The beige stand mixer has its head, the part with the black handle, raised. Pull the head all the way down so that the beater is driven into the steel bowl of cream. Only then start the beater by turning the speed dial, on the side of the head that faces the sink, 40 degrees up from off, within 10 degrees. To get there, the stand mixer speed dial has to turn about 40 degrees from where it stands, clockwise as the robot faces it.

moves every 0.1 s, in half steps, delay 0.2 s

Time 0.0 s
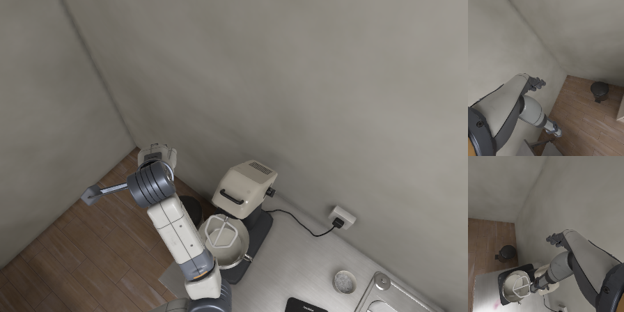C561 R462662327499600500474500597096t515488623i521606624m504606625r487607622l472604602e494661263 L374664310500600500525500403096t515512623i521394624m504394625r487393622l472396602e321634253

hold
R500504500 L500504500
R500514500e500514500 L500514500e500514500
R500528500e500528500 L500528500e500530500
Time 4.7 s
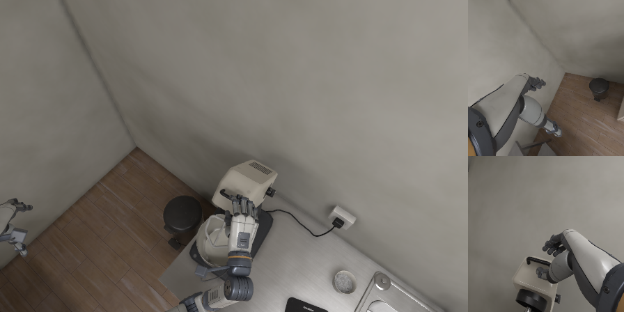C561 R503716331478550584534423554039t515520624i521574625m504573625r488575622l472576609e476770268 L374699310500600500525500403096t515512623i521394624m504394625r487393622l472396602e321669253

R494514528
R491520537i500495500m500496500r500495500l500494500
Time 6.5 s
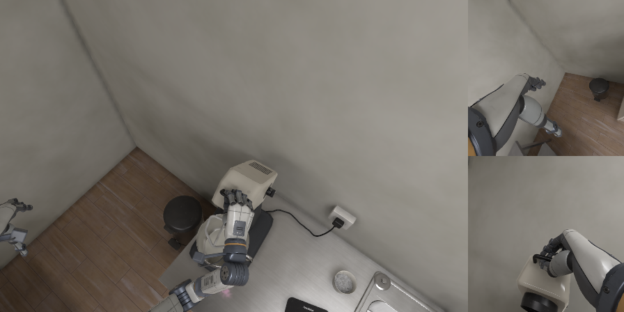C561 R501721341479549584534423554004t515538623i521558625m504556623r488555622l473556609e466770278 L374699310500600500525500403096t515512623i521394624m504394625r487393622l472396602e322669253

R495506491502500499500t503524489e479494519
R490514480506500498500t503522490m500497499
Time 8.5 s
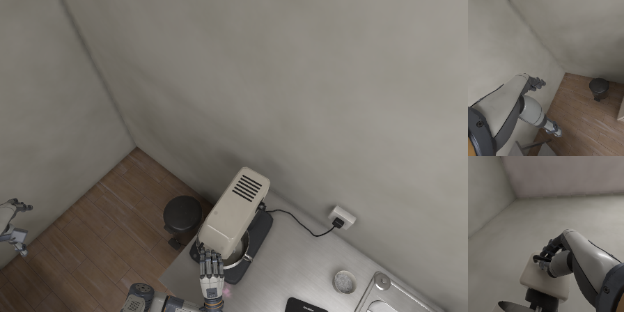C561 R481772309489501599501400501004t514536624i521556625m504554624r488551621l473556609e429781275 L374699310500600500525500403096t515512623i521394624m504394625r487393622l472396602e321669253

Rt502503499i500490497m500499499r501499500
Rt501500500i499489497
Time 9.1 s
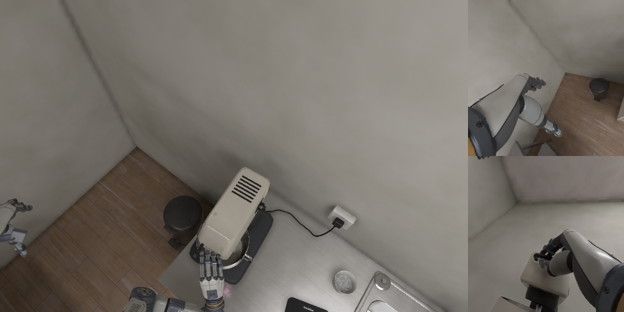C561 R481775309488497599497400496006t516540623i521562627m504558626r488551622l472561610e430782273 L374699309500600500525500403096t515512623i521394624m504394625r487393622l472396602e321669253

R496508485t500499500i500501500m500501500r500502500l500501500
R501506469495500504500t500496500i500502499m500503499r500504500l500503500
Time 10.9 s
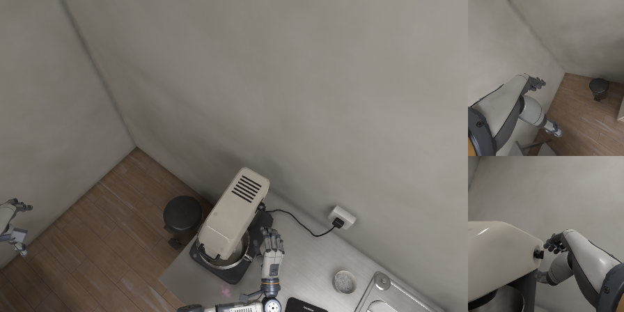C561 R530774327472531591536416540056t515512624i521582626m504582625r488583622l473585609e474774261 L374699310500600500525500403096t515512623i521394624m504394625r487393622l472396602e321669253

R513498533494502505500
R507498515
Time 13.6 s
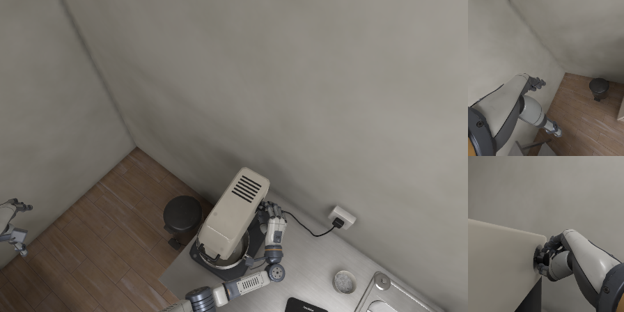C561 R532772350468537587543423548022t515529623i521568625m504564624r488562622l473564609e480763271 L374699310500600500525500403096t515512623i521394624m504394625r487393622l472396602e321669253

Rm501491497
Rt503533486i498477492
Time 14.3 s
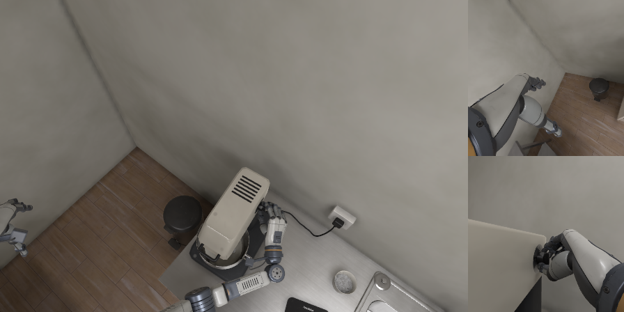C561 R532772350468537587544424548021t516530623i521568626m504563625r488561622l473563609e480764271 L374699309500600500525500403096t515512623i521394624m504394625r487393622l472396602e321669253

R501496504476500514500t502520493i499485495m500496498
R501496504472500517500i499487496m500497499
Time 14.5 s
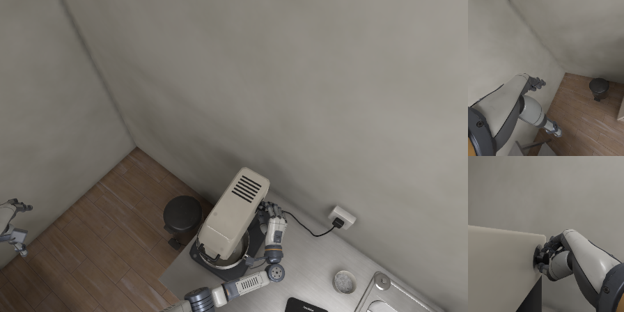C561 R532772350467540586546427551021t515529624i521567626m504563625r488561622l473563609e479764271 L374699309500600500525500403096t515512623i521394624m504394625r487393622l472396602e321669253

R501498504472500517500
R502498503472500517500t503524492i499486496m500496499
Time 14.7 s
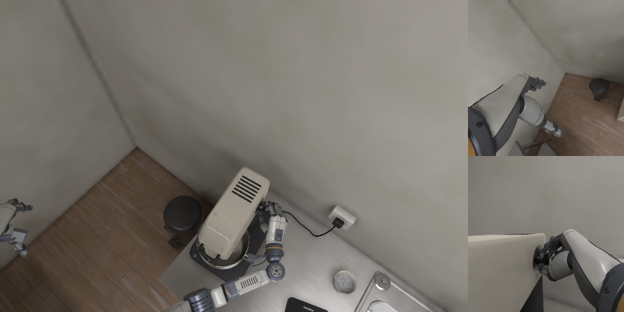C561 R532772350465545582549434557021t515528624i522566625m504563624r488561622l473563609e479765270 L374699309500600500525500403096t515512623i521394624m504394625r487393622l472396602e321669253

R502498503472500517500t503525491i499484495
R504498505474500518500t503527491i499482495m501493498r500497500l500498500
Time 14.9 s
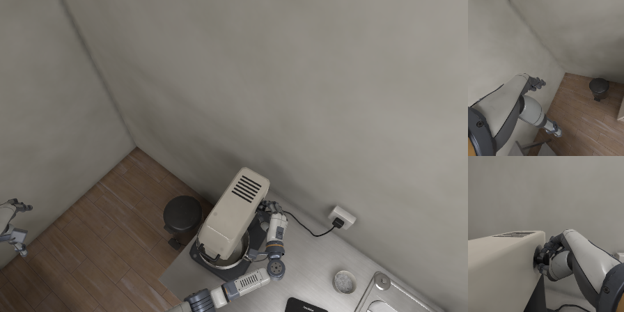C561 R532772350462551577553444563021t515528624i521567625m504563624r488561622l473563609e480765270 L374699309500600500525500403096t515512623i521394624m504394625r487393622l472396602e321669253

R504498505474500518500
R502498506472500517500
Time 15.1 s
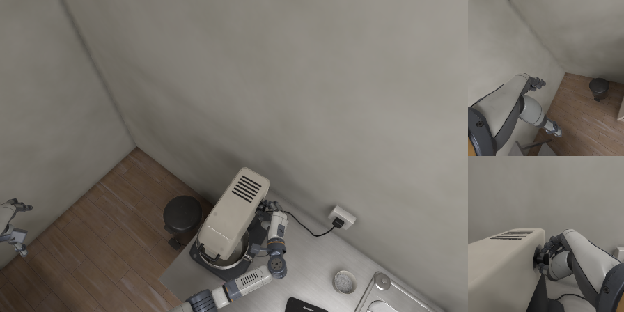C561 R532772350458556571556454569021t515529624i521567625m504563624r488561622l473563609e482763269 L374699309500600500525500403096t515512623i521394624m504394625r487393622l472396602e321669253

R502498506474500515500t503525491i498483495m500494498
R501500504474500515500t503522493i498486496m500495499
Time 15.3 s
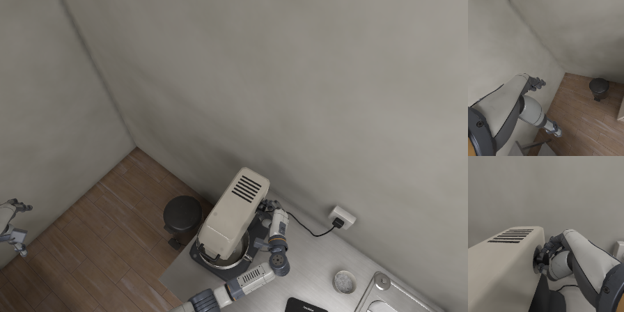C561 R532772350454560565559466573021t515528624i522566626m504563625r488559622l473562609e484760269 L374699309500600500525500403096t515512623i521394624m504394625r487393622l472396602e321669253

R501500504480500513500t503520494i499487497m500496499
R501502504486500508500t503518495i499488497m501497499
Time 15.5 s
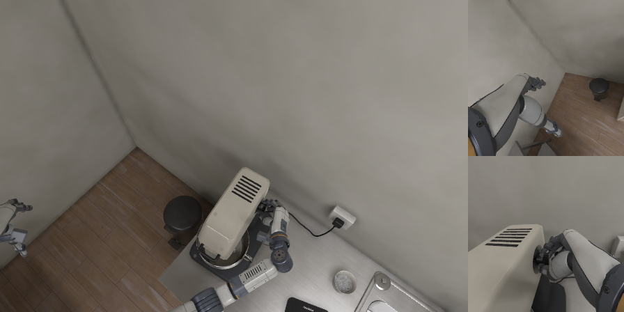C561 R532772351450564559561477576021t515528624i522566626m504562625r488558622l473561609e486757270 L374699309500600500525500403096t515512623i521394624m504394625r487393622l472396602e321669253

R500502503492500506500t503516496i499489497
R500502503497500502500t502514496i499490497m500498499
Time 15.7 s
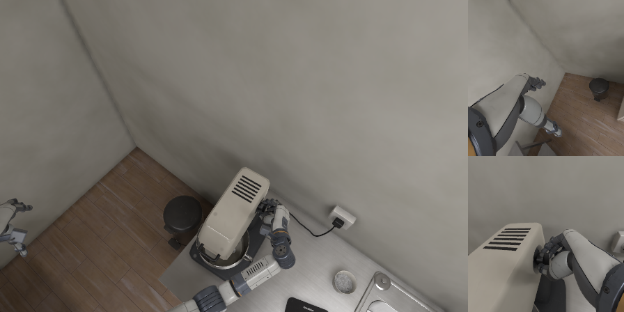C561 R532771351447565554562486578021t515528624i521566626m504562625r488558622l473561609e488753271 L374699309500600500525500403096t515512623i521394624m504394625r487393622l472396602e321669253

Rt502512497i499491497m500499499
Rt502511497
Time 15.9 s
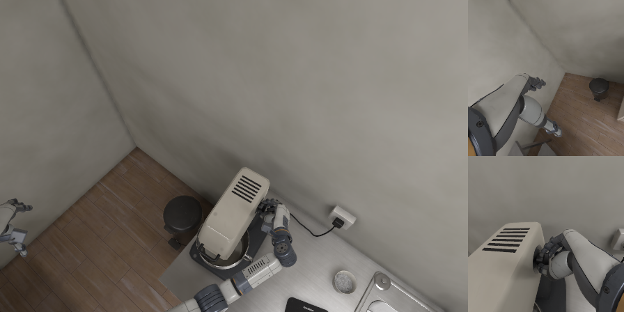C561 R533772351446566552562490578021t515528624i521567626m504562625r488558622l473561609e489751271 L374699309500600500525500403096t515512623i521394624m504394625r487393622l472396602e321669253

Rt502513497
Rt502517495i499488497m501497499
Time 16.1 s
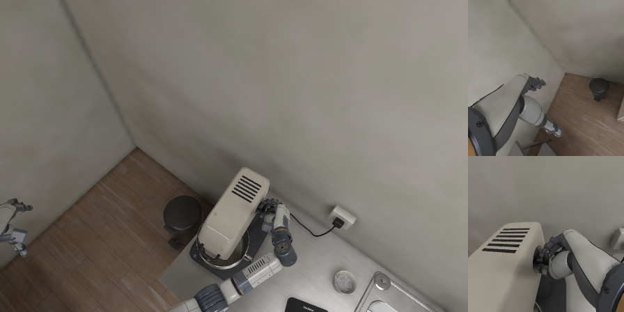C561 R532771351445566551562491578022t515528624i521566626m504562625r488558622l473561609e489751271 L374699309500600500525500403096t515512623i521394624m504394625r487393622l472396602e321669253

Rt503520494i499487497
Rt503521493i499486496
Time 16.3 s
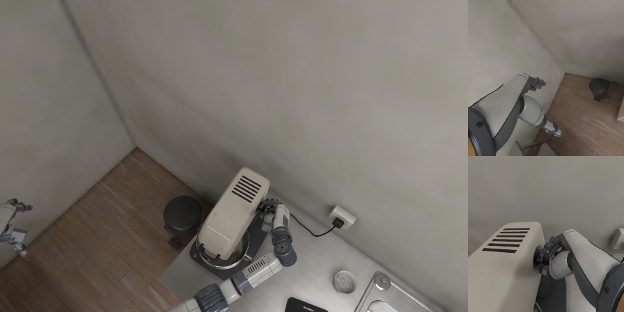C561 R532772351445566552562491578022t515528624i521567626m504562625r488558622l473561609e489751271 L374699309500600500525500403096t515512623i521394624m504394625r487393622l472396602e321669253

Rm500496499
Rt503519494i499487496
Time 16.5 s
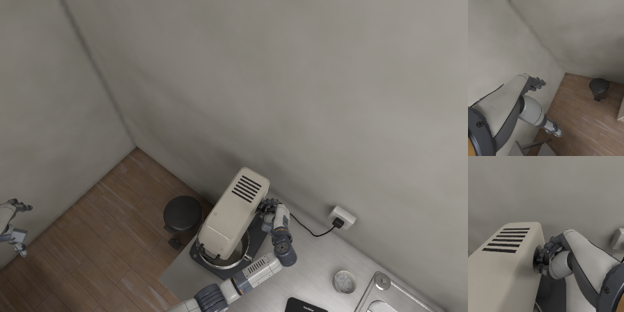C561 R532772351445566552562490578022t515528624i521566626m504562625r488558622l473561609e489751271 L374699309500600500525500403096t515512623i521394624m504394625r487393622l472396602e321669253

Rt501511497i500493498m500498499
R500502500t500501500i500499500m501500500
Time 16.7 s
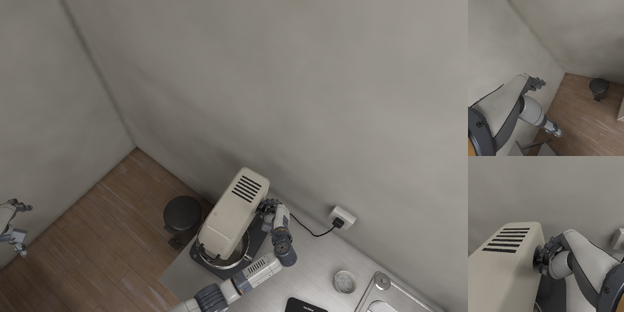C561 R532772351445566552562490578021t515528624i521566626m504563625r488558622l473561609e489751271 L374699309500600500525500403096t515512623i521394624m504394625r487393622l472396602e321669253

Rt500498500i500502500m500502500r500502500l500502500
Rt500496500i500504500m500504500r500505500l500505500
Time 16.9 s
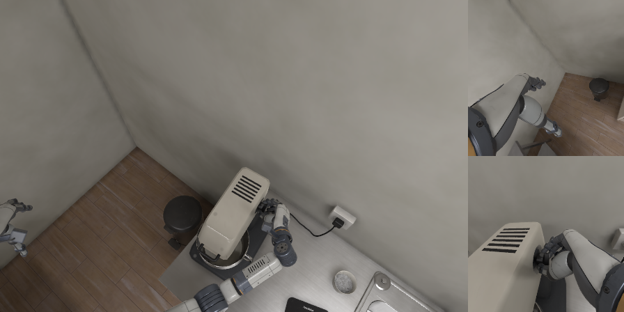C561 R532771351446566552562490578021t515528624i521567626m504562625r488558622l473561609e489751271 L374699309500600500525500403096t515512623i521394624m504394625r487393622l472396602e321669253

Rt500491500i500508500m500511500r500514500l500510500
Rt500480500i500520499m500517501r500526500l499523501
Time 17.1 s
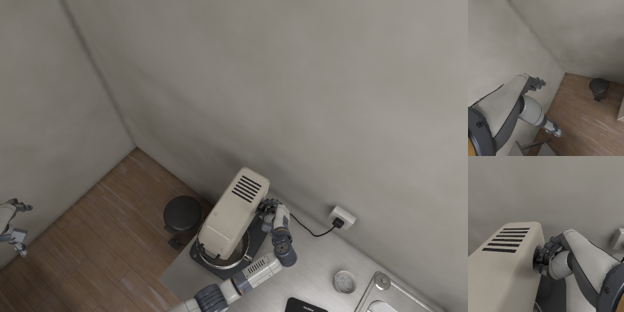C561 R533772351446566552562490578024t515527624i521568626m504563625r488559622l473561609e489751271 L374699309500600500525500403096t515512623i521394624m504394625r487393622l472396602e321669253

Rt500471500i500528499m500529501r500534500l499530497
Rt500470499i500527499m500527502r500533500l500526495
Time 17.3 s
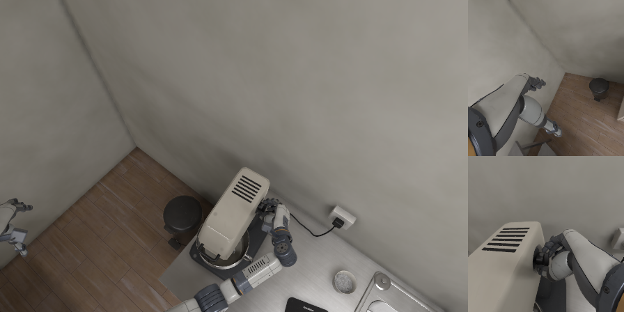C561 R532772351445566551562491578031t515523624i521571626m504567625r488564622l473566609e489751271 L374699310500600500525500403096t515512623i521394624m504394625r487393622l472396602e321669253

Ri500516499m500525499r500522499l501515495
Ri500507499l500510495
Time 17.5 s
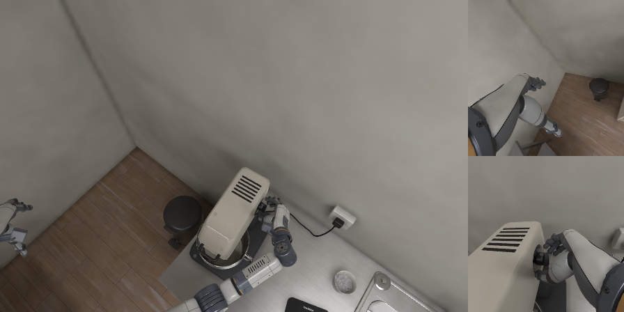C561 R532772351445566551562491578061t515508625i521587626m504581626r488584623l472585610e489751271 L374699310500600500525500403096t515512623i521394624m504394625r487393622l472396602e321669253

Ri500503499r500504499l499506497
Rl499505497
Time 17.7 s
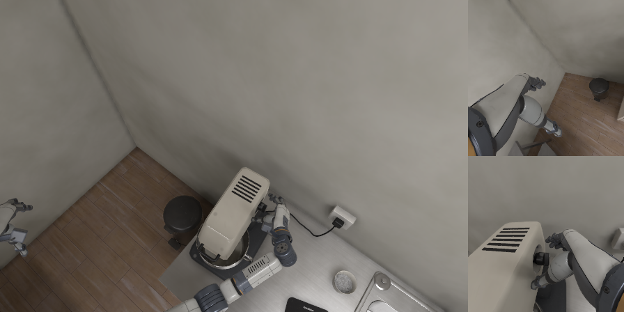C561 R532772351445566551562491578096t515490624i521603625m504599627r488603622l472598606e489751271 L374699310500600500525500403096t515512623i521394624m504394625r487393622l472396602e321669253

Rt500499500
hold
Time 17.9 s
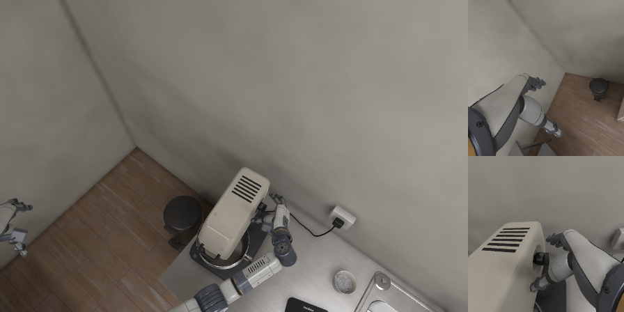C561 R532772351445566552562490578096t515489623i521605624m504606625r488606622l473601604e489751271 L374699310500600500525500403096t515512623i521394624m504394625r487393622l472396602e321669253

hold
hold
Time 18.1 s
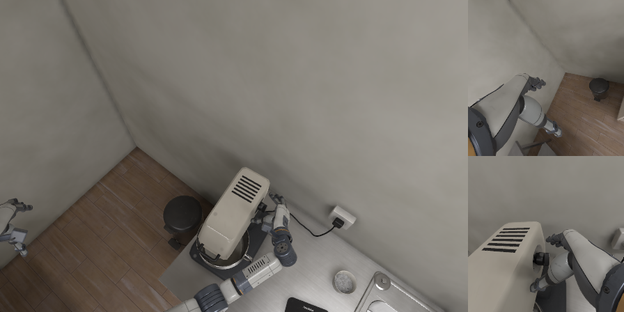C561 R532772351445566552562490578096t515488623i521604625m504606625r488607622l472602603e489751271 L374699310500600500525500403096t515512623i521394624m504394625r487393622l472396602e321669253

hold
hold
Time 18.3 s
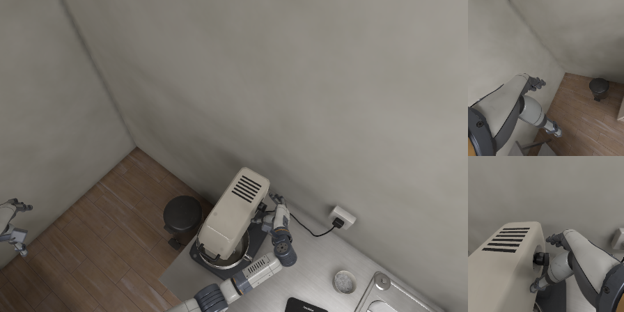C561 R532772351445566552562490578096t515488623i521604625m504606625r488607622l472602604e489751271 L374699310500600500525500403096t515512623i521394624m504394625r487393622l472396602e321669253

hold
hold
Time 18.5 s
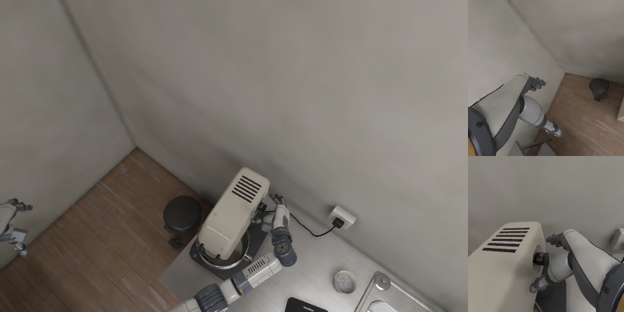C561 R532772351445566552562490578096t515488623i521604625m504606625r488607622l472602604e489751271 L374699310500600500525500403096t515512623i521394624m504394625r487393622l472396602e321669253

hold
hold
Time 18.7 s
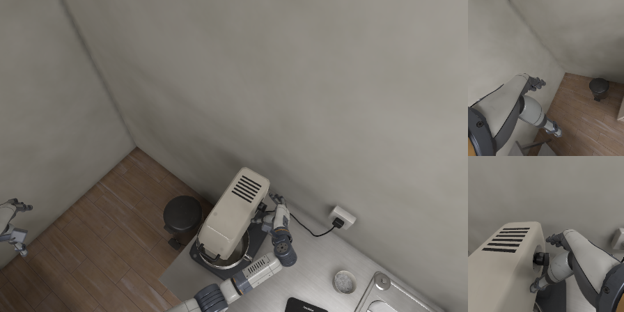C561 R532772351445566552562490578096t515488623i521604625m504606625r488607622l472602604e489751271 L374699310500600500525500403096t515512623i521394624m504394625r487393622l472396602e321669253

R503500498
R508500494499502498500
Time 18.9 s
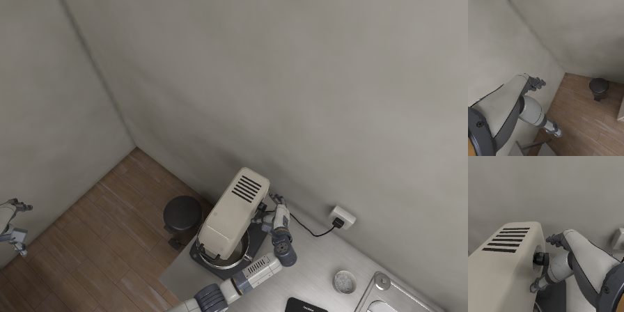C561 R532772351445566552562490578096t515488623i521604625m504606625r488607622l472602604e489751271 L374699310500600500525500403096t515512623i521394624m504394625r487393622l472396602e321669253

R516498488498506497500
R527498479497508492500
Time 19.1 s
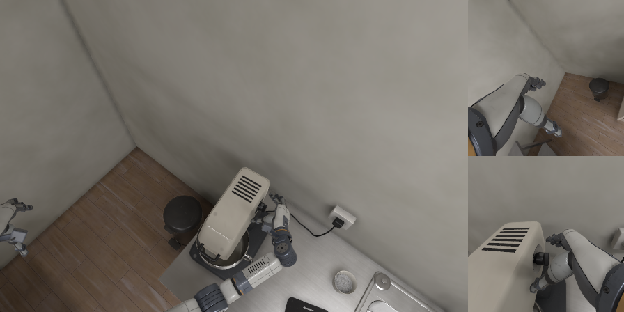C561 R533772351445566552562491578096t515488623i521604625m504606625r488607622l472602604e489751271 L374699310500600500525500403096t515512623i521394624m504394625r487393622l472396602e321669253

R534500466495512491500
R533498454493514491500
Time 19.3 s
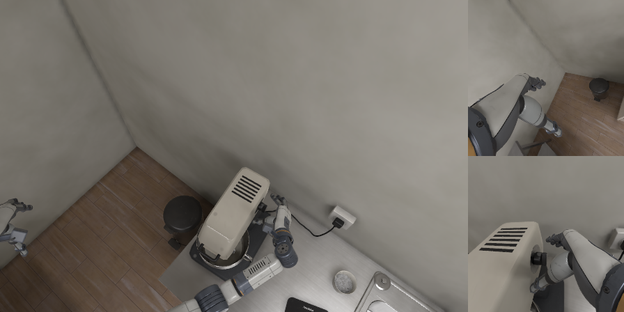C561 R534772349447567552563490577096t515488623i521604625m504606625r488607622l472602604e489751270 L374699310500600500525500403096t515512623i521394624m504394625r487393622l472396602e321669253

R525498445493514491500
R515498442494512489500
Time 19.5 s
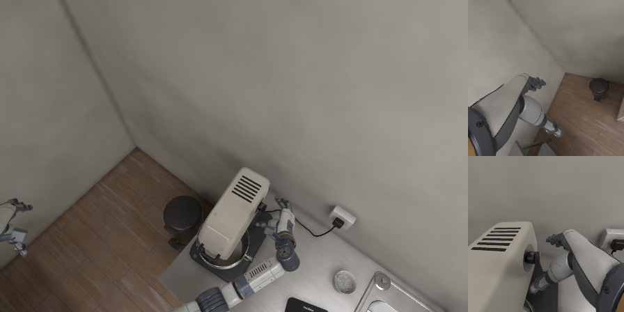C561 R538772346452570553566489574096t515488623i521604625m504606625r488607622l472602604e490752268 L374699310500600500525500403096t515512623i521394624m504394625r487393622l472396602e321669253

R508500448497510492500
R502500463
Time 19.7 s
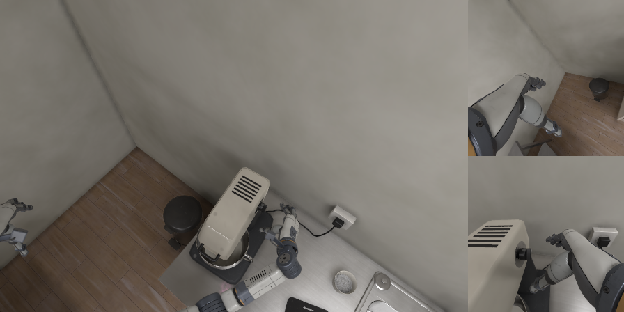C561 R541771340457573554570489571096t515488623i521604625m504606625r488607622l472602604e489756264 L374699310500600500525500403096t515512623i521394624m504394625r487393622l472396602e321669253

R501502479
hold
